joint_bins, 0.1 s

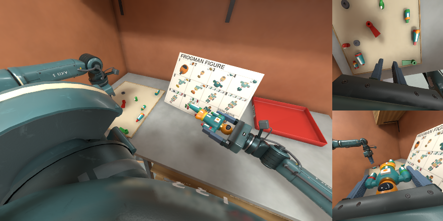R joints 62 14 -91 75 1 36 -120, 438 174 156, -11 99 6, 99 11 0, 102. L joints 91 121 -99 109 -94 78 -12, 213 592 117, 8 4 -100, -1 -100 -4, 26. Torso joints 396. Base. Head 47 44. Camera 85 60 527, 49 53 -69, 73 -68 0

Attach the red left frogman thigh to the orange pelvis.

129 128 127 128 130 128 127 212 128 132 125 114 132 123 132 60 128 128 128 128 128 128
